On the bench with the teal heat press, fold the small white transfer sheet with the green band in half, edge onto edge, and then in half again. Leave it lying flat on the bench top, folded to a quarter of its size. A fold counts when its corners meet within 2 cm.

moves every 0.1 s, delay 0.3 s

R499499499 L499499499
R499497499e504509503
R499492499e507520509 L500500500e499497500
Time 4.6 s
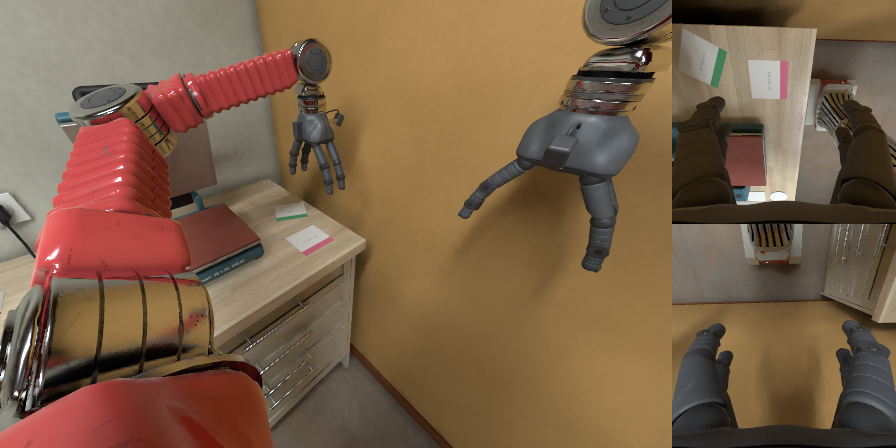C535 R567548317500600500432500574126t518426647i518574647m482574647r482426647e597502242 L488560387500600500568500427126t518574647i518426647m482426647r482574647e419522348

R500488499e506523512 L500500500e498493500
R500485500e503519512 Le498490499
R499483500e500514511 Le497488499
R498483499e498510510 L499498499e497489499
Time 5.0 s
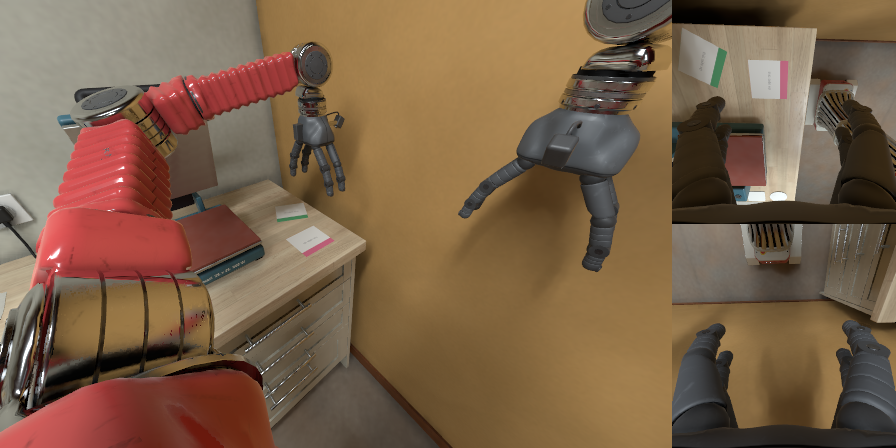C535 R567547317500600500432500574126t518426647i518574647m482574647r482426647e599508244 L488562387500600500568500427126t518574647i518426647m482426647r482574647e419523348

R499485499e497509509 Le498490499
R500490500e497506506 Le498493499
hold
L499498499
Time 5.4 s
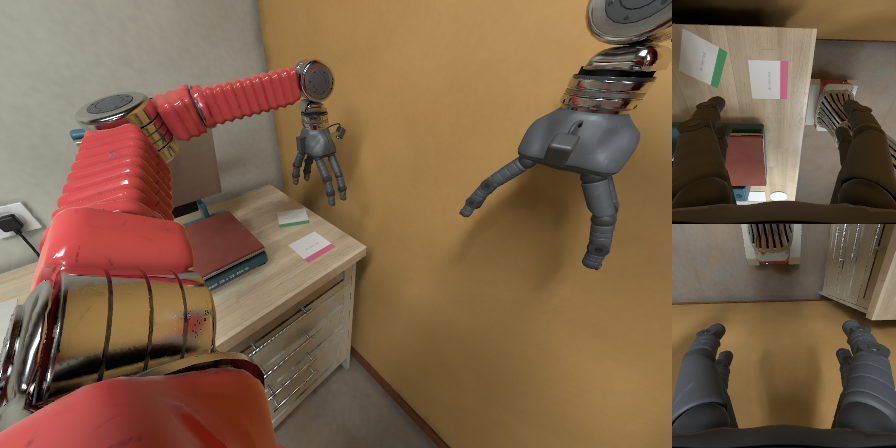C535 R568547318500600500432500574126t518426647i518574647m482574647r482426647e600520249 L489569388500600500568500426126t518574647i518426647m482426647r482574647e419525349

hold
hold
hold
L496503505501502500500t500499500i500502500m500502500r500498500
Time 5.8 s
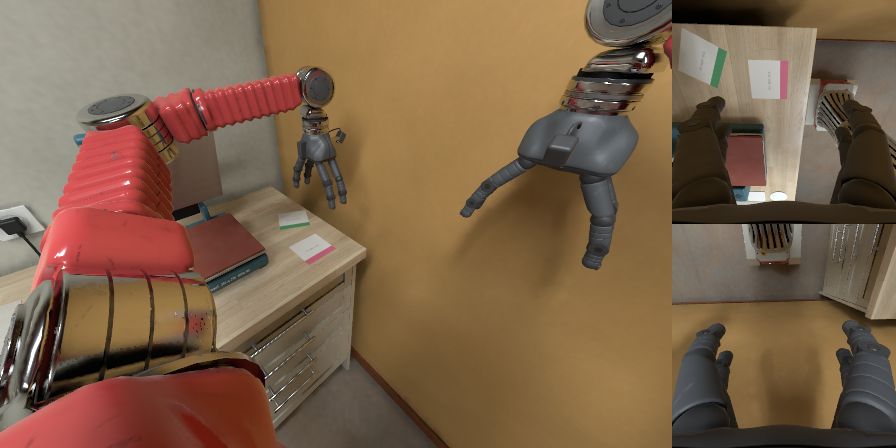C535 R568548318500600500432500574126t518426647i518574647m482574647r482426647e599524251 L489571388500600500568500427126t518574647i518426647m482426647r482574647e418525349

L492509511502504500500t500495500i500505500m500505500r500495500e496511500
L485518520503506501500t500492500i500508500m500508500r500492500e494518500
L479525529504509501500t500490500i500510500m500510500r500490500e494519500
L476530534505510501500t500490500i500510500m500510500r500489500e493519499
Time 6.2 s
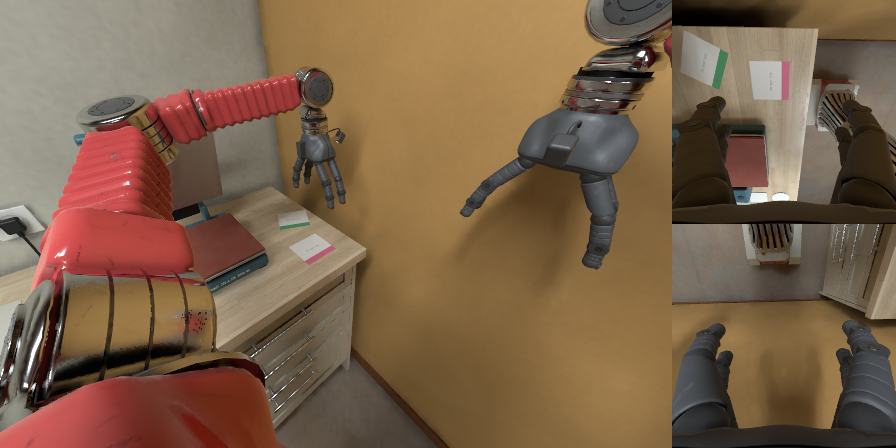C535 R568548318500600500432500574126t518426647i518574647m482574647r482426647e599523251 L488572390500600501566501425126t518573647i518427647m482427647r482573647e418525349

L475531535505511501500t500492500i500511500m500511500r500489500
L475532536505511501500t500493500i500511500m500511500r500489500
L474532537506512501500t500495500i500511500m500511500r500489500
L474532536506512501500t500494500i500511500m500511500r500489500
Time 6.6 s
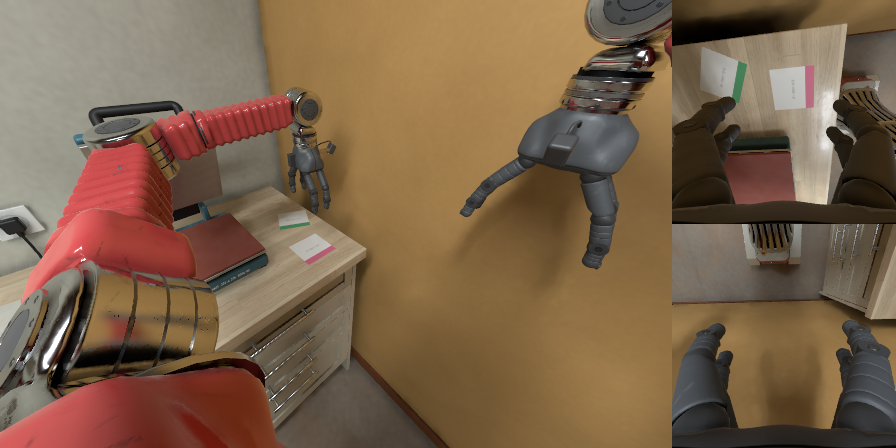C535 R568548318500600500432500574126t518426647i518574647m482574647r482426647e599523251 L480583402499600506557506418106t518561647i518439647m482439647r482561647e416532349

L474531536506511501500t500494500i500511500m500511500r500489500
L476530534506511501500t500492500i500511500m500511500r500489500
L479527531506510501500t500492500i500512500m500512500r500488500
L484520524504508501500t500491500i500510500m500510500r500490500
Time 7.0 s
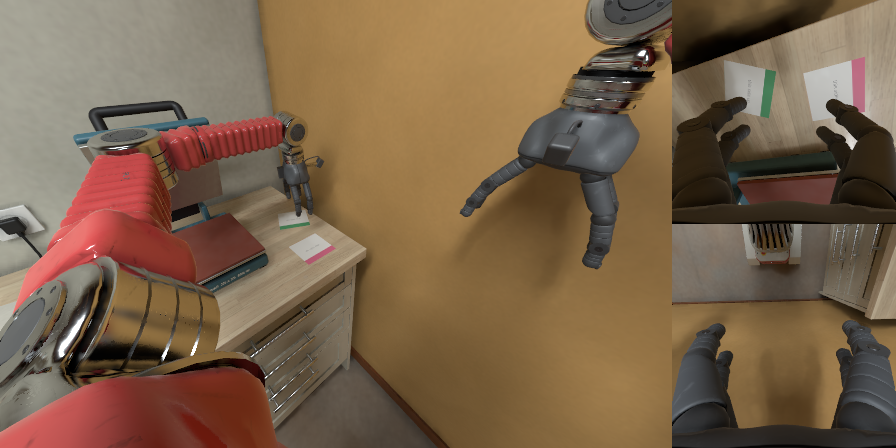C535 R568548318500600500432500574126t518426647i518574647m482574647r482426647e599523251 L469597418499599514541513410086t518554647i518452647m482452647r482548647e415536348

L489513516503505501500t500491500i500505500m500505500r500495500
L495506508t500491500i500504500m500504500r500496500
L498500502t500491500r500498500
Lt500495500
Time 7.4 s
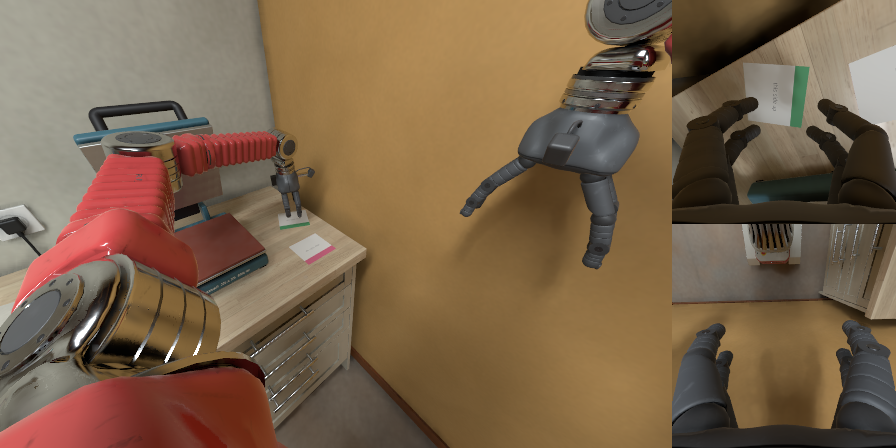C535 R568548318500600500432500574126t518426647i518574647m482574647r482426647e599523251 L461608430500598520529519406063t518544647i518464647m482464647r482535647e417538350

Lt500499500i500502500m500502500r500498500
Lt500498500i500501500m500501500r500499500
hold
hold
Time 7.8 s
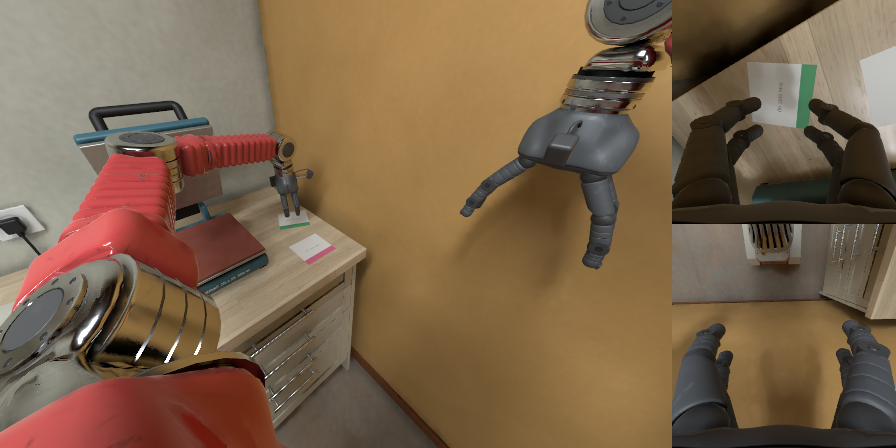C535 R568548318500600500432500574126t518426647i518574647m482574647r482426647e599523251 L460609431499598521528520406052t518535647i518467647m482467647r482533647e417538350

hold
hold
hold
hold
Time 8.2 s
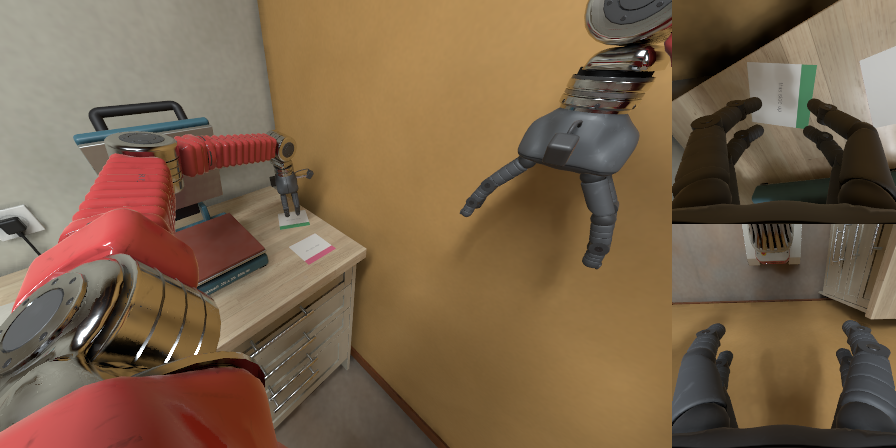C535 R568548318500600500432500574126t518426647i518574647m482574647r482426647e599523251 L460609431499598521528520406050t518533647i518467647m482467647r482533647e417538350

L499498499
hold
hold
hold
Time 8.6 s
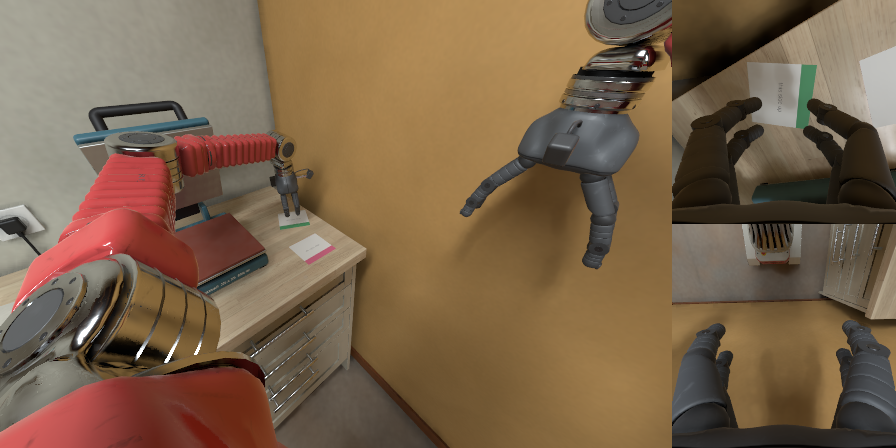C535 R568548318500600500432500574126t518426647i518574647m482574647r482426647e599523251 L460609431499598521528520406050t518533647i518467647m482467647r482533647e417538350

L499505503496501500500
L499513508492501500500
L499519511489500500500
L499521513488500500500
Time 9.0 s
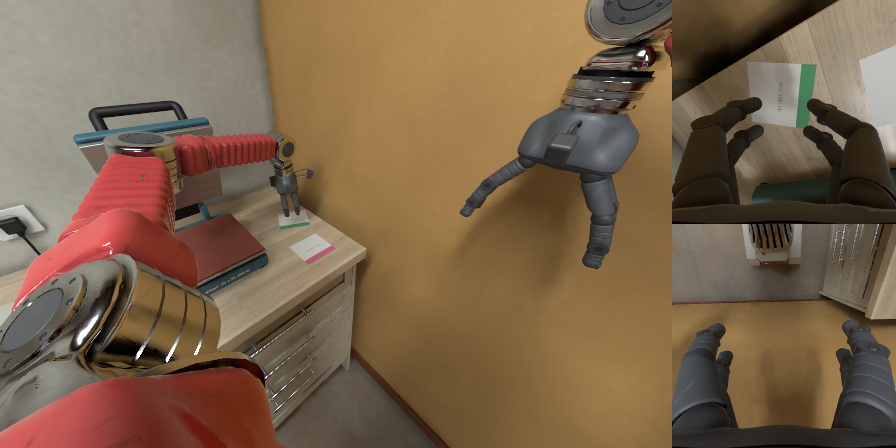C535 R568548318500600500432500574126t518426647i518574647m482574647r482426647e599523251 L460609431500598520528520406050t518533647i518467647m482467647r482533647e417538350

L499520511490500500500
L499517507494500499500
L498513503497500500500
L498509501499500500500
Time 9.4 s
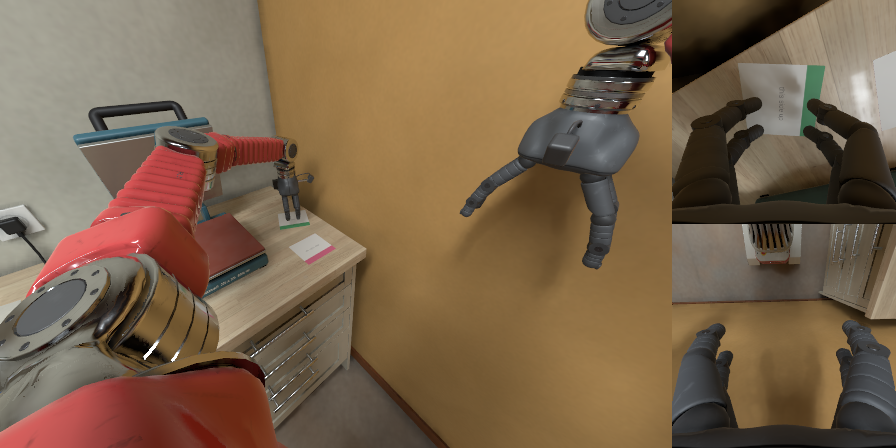C535 R568548318500600500432500574126t518426647i518574647m482574647r482426647e599523251 L459617436500600504528504404049t518533647i518467647m482467647r482533647e431538356

L499505500
hold
Li500499500m500499500
Lr500501500
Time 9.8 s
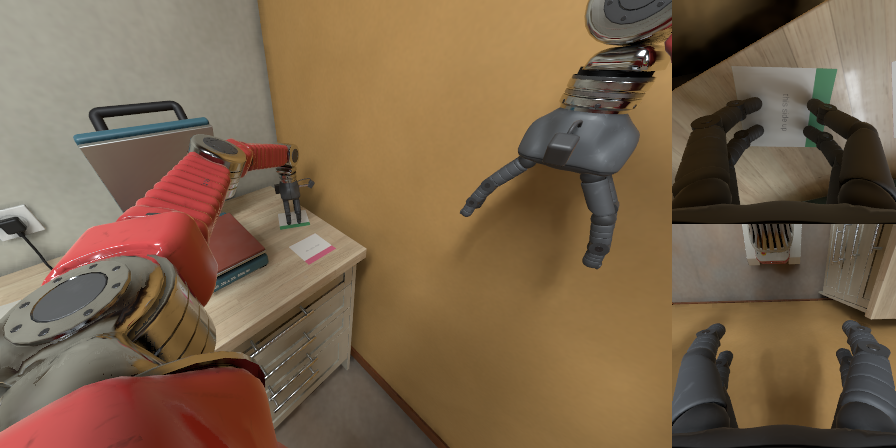C535 R568548318500600500432500574126t518426647i518574647m482574647r482426647e599523251 L459623437500600500528500404049t518533647i518468647m482468647r482533647e441543360

hold
hold
Lt500487500i500513500m500513500r500487500
hold
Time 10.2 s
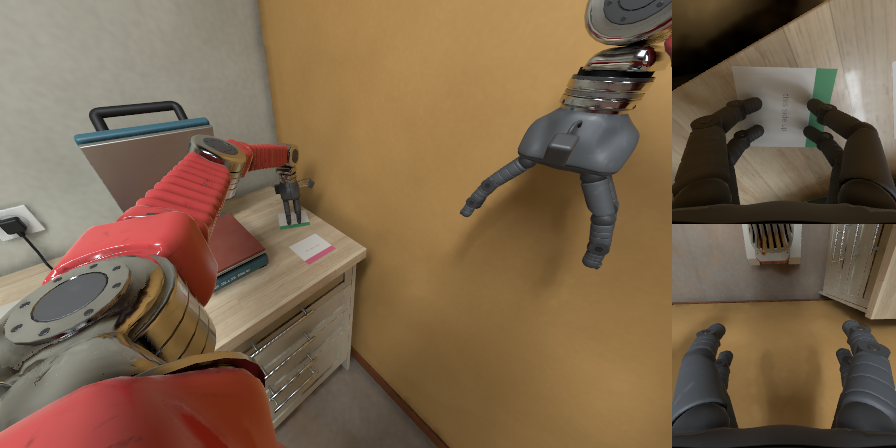C535 R568548318500600500432500574126t518426647i518574647m482574647r482426647e599523251 L459623437500600500528500404049t518533647i518467647m482467647r482533647e441543360

hold
hold
hold
hold
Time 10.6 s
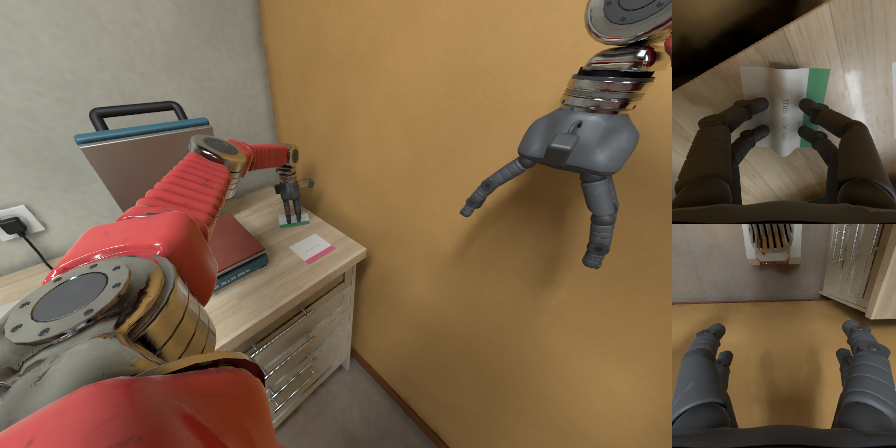C535 R568548318500600500432500574126t518426647i518574647m482574647r482426647e599523251 L459623437500600500528500404029t518522647i518477647m482477647r482524647e441543360

hold
hold
hold
L499499499t500496500i500503500m500503500r500497500
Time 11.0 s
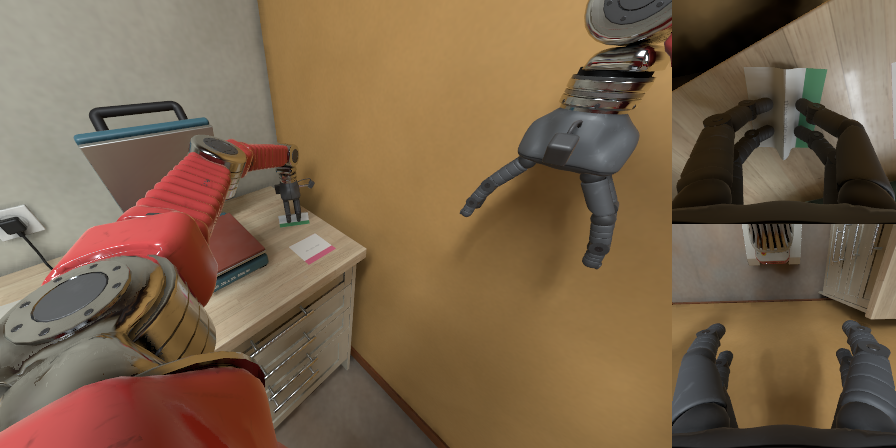C535 R568548318500600500432500574126t518426647i518574647m482574647r482426647e599523251 L459623437500600500528500404024t518520647i518480646m482481646r482521646e441543360

L499497499t500494500i500505500m500504500r500495500
L499496500m500504500
L499495500t500494500i500505500m500505500r500495500
L500494499t500494500i500505500m500505500r500495500
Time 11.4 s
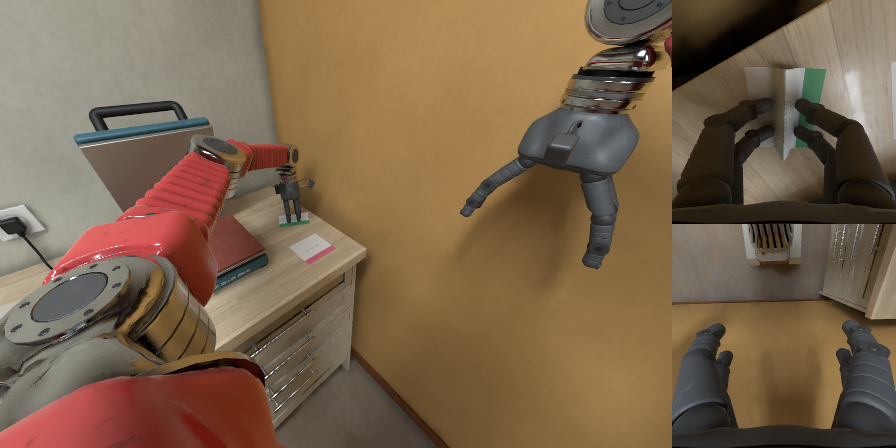C535 R568548318500600500432500574126t518426647i518574647m482574647r482426647e599523251 L459623437500600500528500404021t518518647i518481646m482482646r482519647e441543360

L500494499t500494500i500505500r500495500
L499494499t500494500i500505500m500505500r500495500
L499494500t500494500i500505500m500505500r500495500
L499494500t500494500i500505500m500505500r500495500
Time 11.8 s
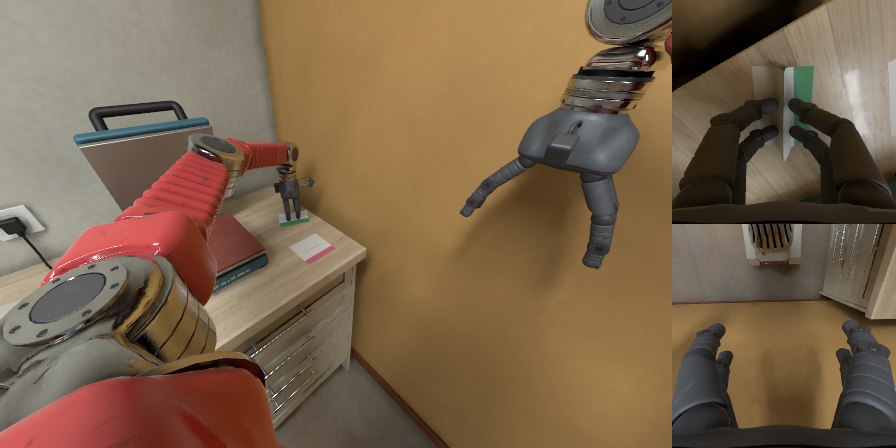C535 R568548318500600500432500574126t518426647i518574647m482574647r482426647e599523251 L459621437500600500528500404008t518511647i518487647m482487647r482514647e440543359

L499493499t500494500i500505500m500505500r500495500
L499493499t500494499i500506499m500505500r500495500
L499492499i500508499m500505500r500494500
L500491499t500496498i500504498m500507499r500493499
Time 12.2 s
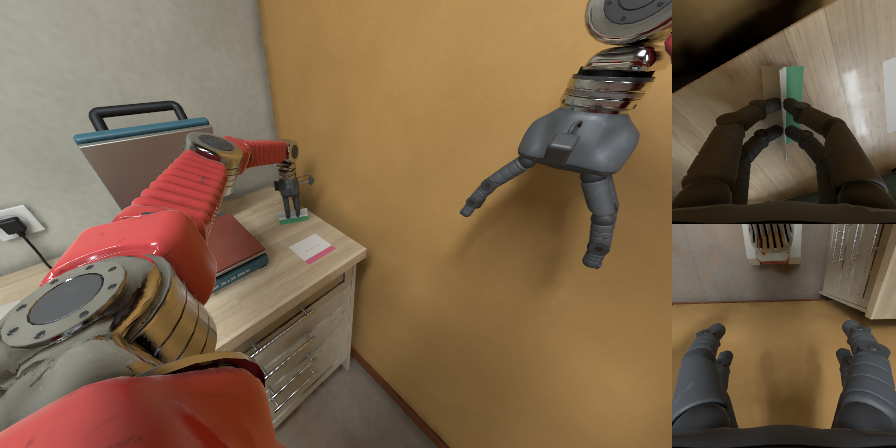C535 R568548318500600500432500574126t518426647i518574647m482574647r482426647e599523251 L459619437500600500528500404000t518506648i518490647m482492647r482508647e440542359

L500490499501500500500t500495498i500505498m500504499r500496499
L499492499503501501500t500490495i500511495m500510495r500491495
L499494498507502501500t500487494i500516493m500515492r500486492
L499496495511503502500t500485493i500519491m500517491r500483491
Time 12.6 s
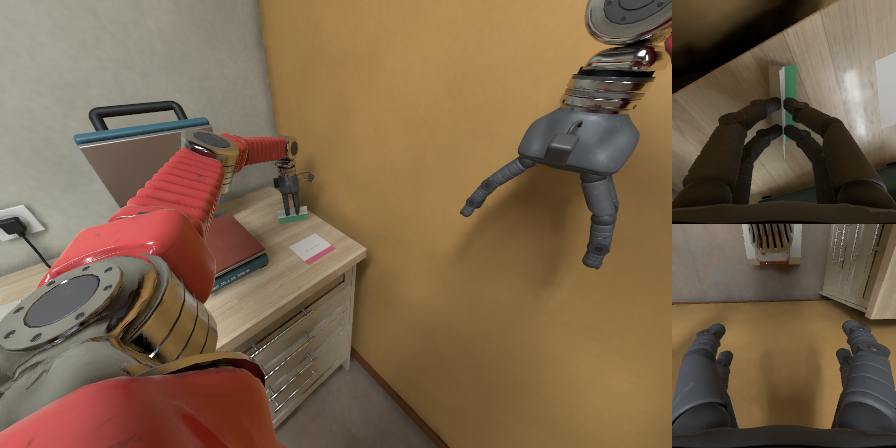C535 R568548318500600500432500574126t518426647i518574647m482574647r482426647e599523251 L459616437500600500528500404000t518505649i518490648m482492649r482507649e439541359

L499496493515504502500
L500495493517505502500
L500494493517505502500
L500495493517505502500
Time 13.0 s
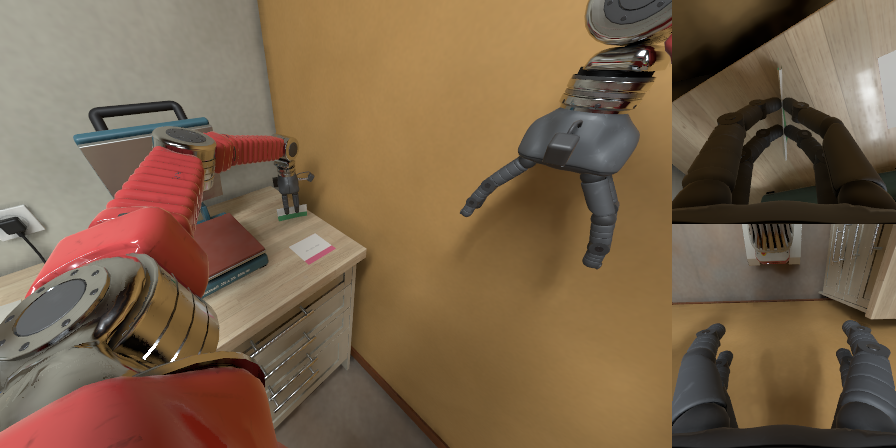C535 R568548318500600500432500574126t518426647i518574647m482574647r482426647e599523251 L459615436498599512524512404000t518505648i518489648m482493648r482507648e430538356

L500497494517505502500
L500500494517505502500
L500504494517505502500
L499508494517505503500
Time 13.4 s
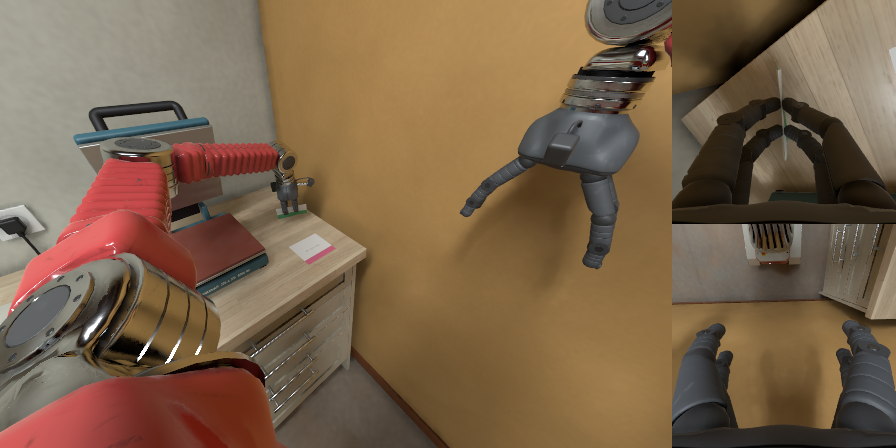C535 R568548318500600500432500574126t518426647i518574647m482574647r482426647e599523251 L459613434496593537517537409000t518504648i518489648m482493648r482507648e415540349

L499509494518505503500
L499509494517505502500
L499509494516505502500
L499507495513504502500i500520491
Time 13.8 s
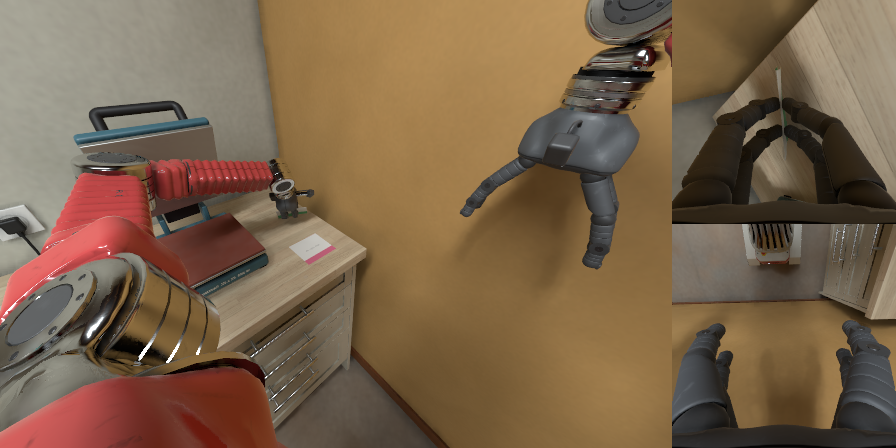C535 R568548318500600500432500574126t518426647i518574647m482574647r482426647e599523251 L459615433496581559509559420000t519504648i518489648m482493648r482507648e406544343

L500505496510503501500
hold
L499499499502501500500
L499498500
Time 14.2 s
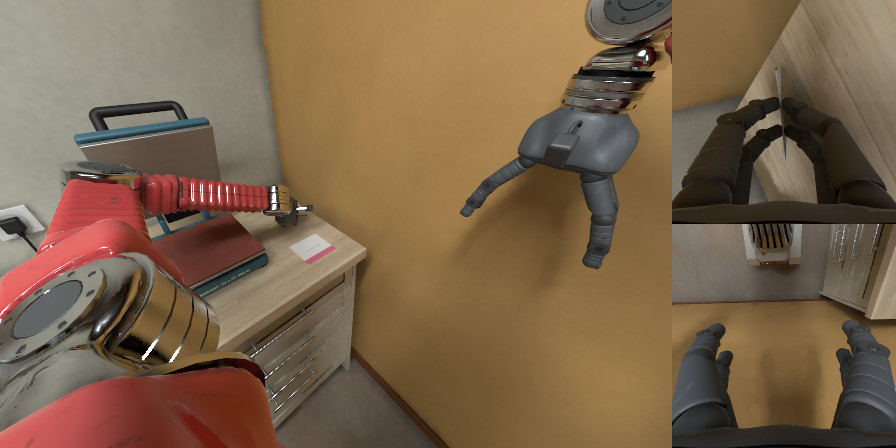C535 R568547318500600500432500574126t518426647i518574647m482574647r482426647e599523251 L459618431498566575502575434000t519504648i518489648m482493648r482507648e402547339

L499499500
Lt500487493i500519491m500516492
L499498501t500497497i500510495m500506496r500493496
L499496501t500516499i500491498m500487499r500512499
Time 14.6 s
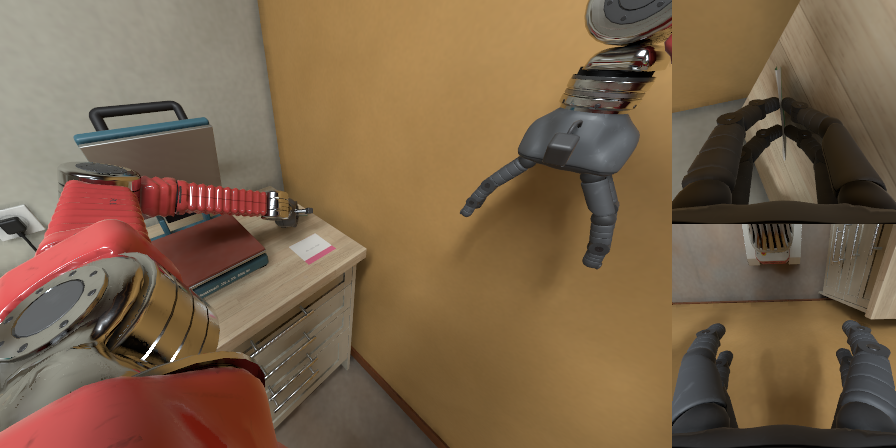C535 R568548318500600500432500574126t518426647i518574647m482574647r482426647e599523251 L459619431499564577501577436000t519504648i518489648m482493648r482507648e401547338

L500496502t500529499i500478498m500474499r500526499
L500496502t500530500i500474500m500471500r500529500
L500496502t500519499i500481500m500480500r500520500
L499496501i500492500m500492500
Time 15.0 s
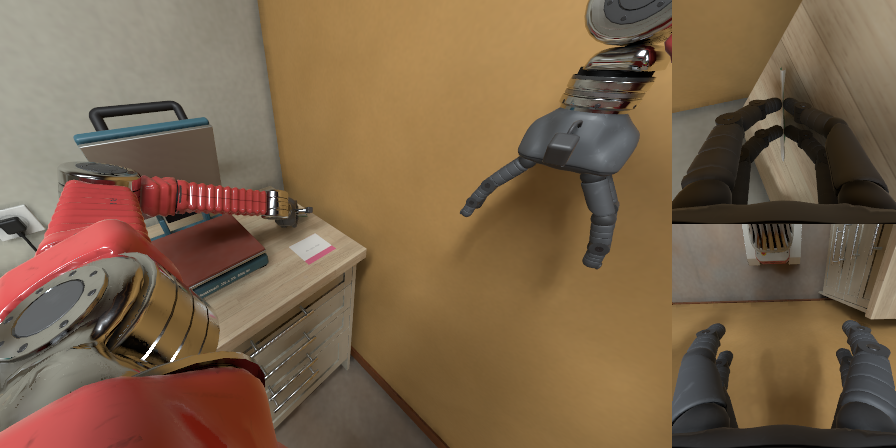C535 R568548318500600500432500574126t518426647i518574647m482574647r482426647e599523251 L459618431499564577501577436006t519510647i518488646m482489646r482510646e401547338

L499497501m500498500
L499496501
L500496502
L500496502t500499500
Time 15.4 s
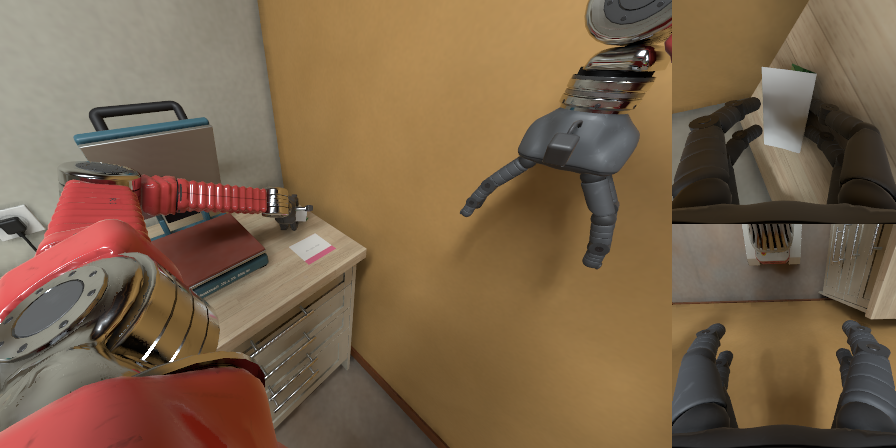C535 R568548318500600500432500574126t518426647i518574647m482574647r482426647e599523251 L459617432499564577501577436053t519535646i518466647m482466647r482534647e401547338

L500496502
L500496501
L500496501
L499496501
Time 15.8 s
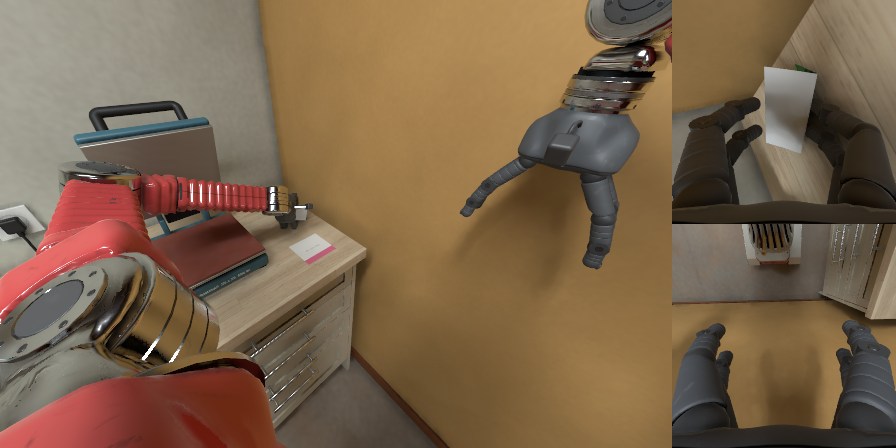C535 R568548318500600500432500574126t518426647i518574647m482574647r482426647e599523251 L459616433499564577501577436053t519535646i518466647m482465647r482535647e402547339

L499496497
L499497491
L500497484500499500500e494499496
L500497482500498499500
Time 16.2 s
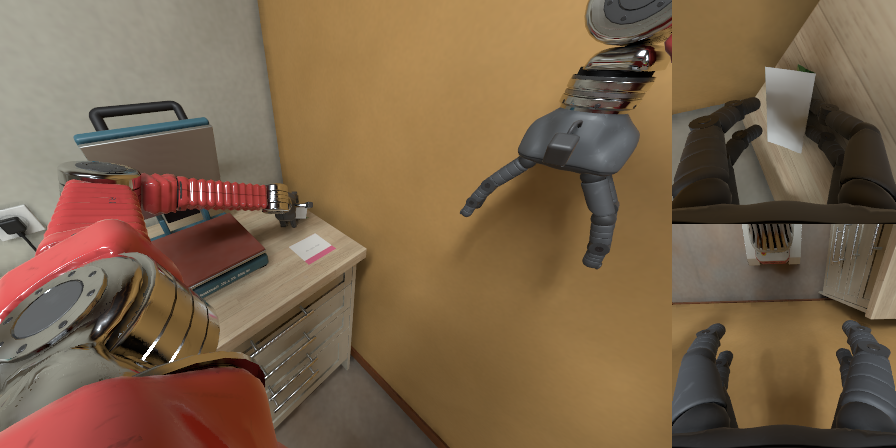C535 R568548318500600500432500574126t518426647i518574647m482574647r482426647e599523251 L459615434499564577501577436053t519534646i518466647m482465647r482535647e402547339

L500497485499495495500
L500496491498491491500
L500496494498488489500
L500497496498486488500
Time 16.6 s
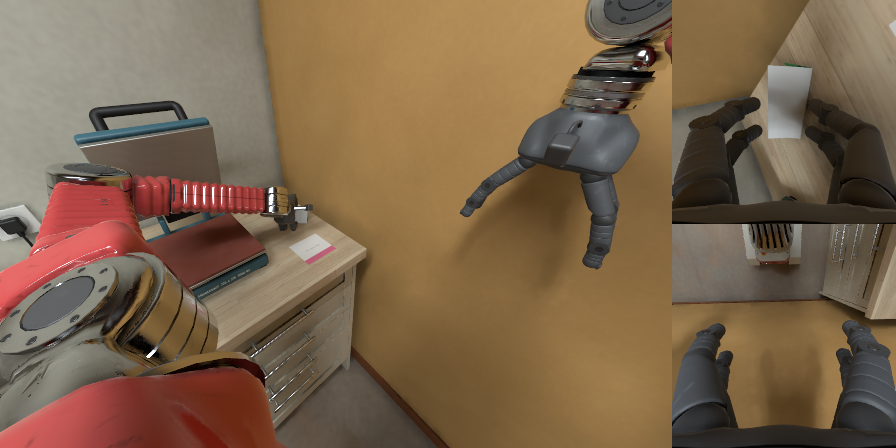C535 R568548318500600500432500574126t518426647i518574647m482574647r482426647e599523251 L459614428498564577503577436053t519534646i518466647m482465647r482535647e399547336

L500497497498486487500
L500497497497486487500
L499496496497486487500
L500496497498486487500
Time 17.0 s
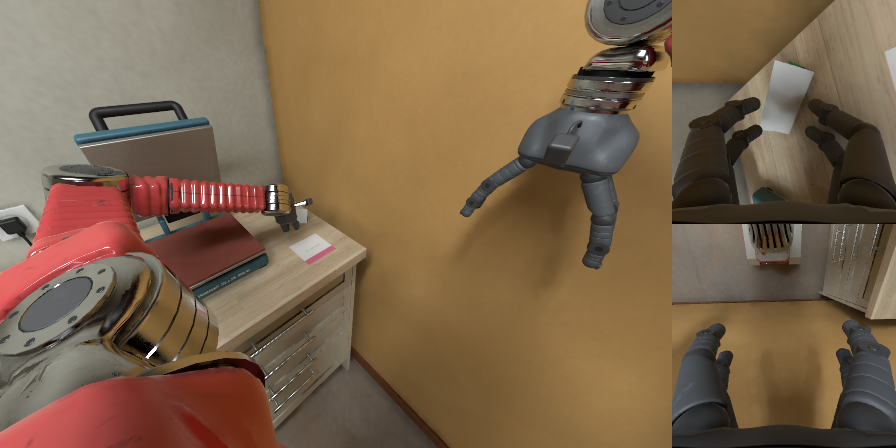C535 R568548318500600500432500574126t518426647i518574647m482574647r482426647e599523251 L459613425496567574527572436053t519534646i518466647m482465647r482535647e399547336

L500496497498486487500
L500497497497486487500
L499497497497486488500
L499497497498486488500
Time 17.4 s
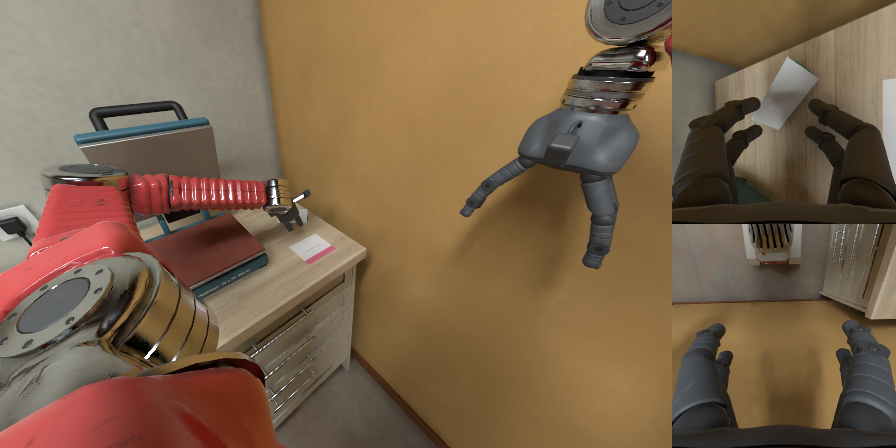C535 R568548318500600500432500574126t518426647i518574647m482574647r482426647e599523251 L459613424494570571553562442053t519534646i518466647m482465647r482535647e399547336

L500496497498487488500
L499497497498486487500
L499497497498486487500
L499496497498486487500
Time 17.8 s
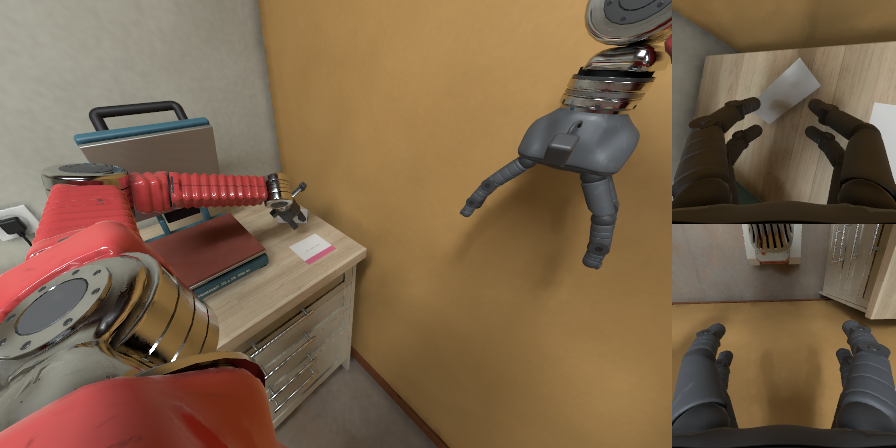C535 R568548318500600500432500574126t518426647i518574647m482574647r482426647e599523251 L459612423493574567574549453053t519534646i518466647m482465647r482535647e399547336

L500496497498487488500
L500496497497486487500
L500497496497486487500
L499497497498486487500
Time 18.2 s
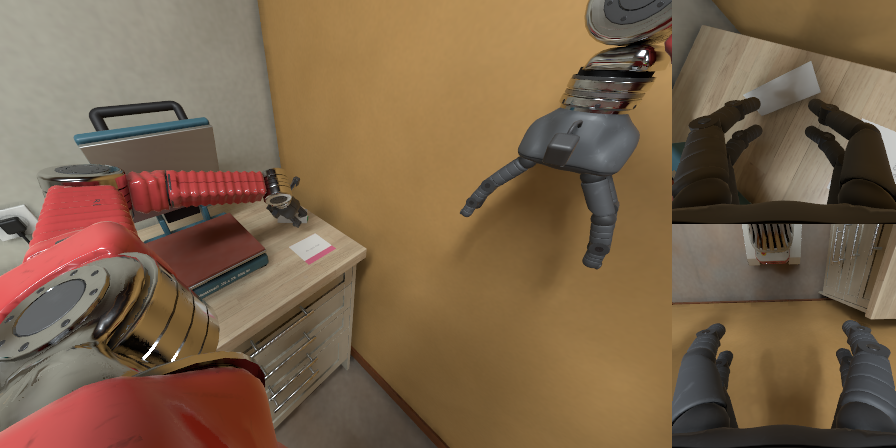C535 R568548318500600500432500574126t518426647i518574647m482574647r482426647e599523251 L459611422495577563589532469053t519534646i518466647m482465647r482535647e399547336

L499497497498487488500
L499497497498487488500
L499497497498489490500e498504497
L500497497498492493500
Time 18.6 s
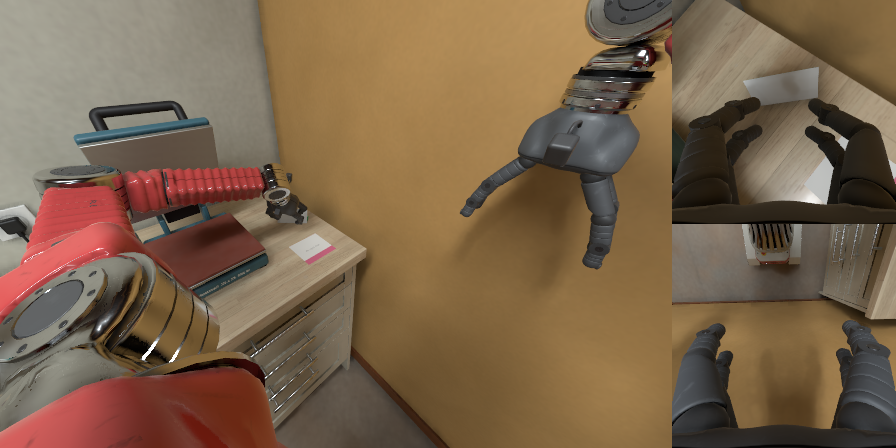C535 R568548318500600500432500574126t518426647i518574647m482574647r482426647e599523251 L459610420497580560598513487053t519534646i518466647m482465647r482535647e398547335

L500498498499496496500
hold
hold
hold
